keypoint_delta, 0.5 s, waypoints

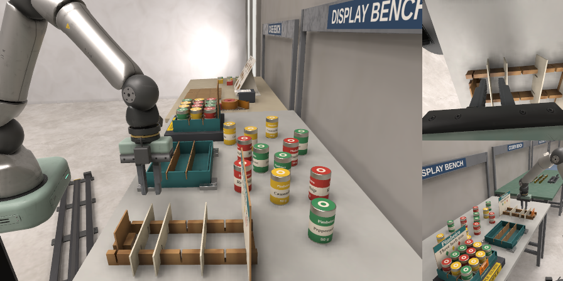R -157 340 575, 0 99 -10, 100 0 -4, 22. Base. Camera 449, -2 36 93, 100 5 0

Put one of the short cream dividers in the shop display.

R486504408501501523501501523 B500500500
